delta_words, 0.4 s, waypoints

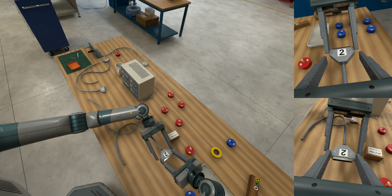R 141 760 227, -46 62 64, 81 0 58, 69. L 122 772 253, 47 56 -68, -82 -1 -58, 90. Camera 878, 3 77 63, 100 -4 0

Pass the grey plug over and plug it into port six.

R right 0 tipaway 0 close 10 L right 6 down 6 near 9 tipaway 0
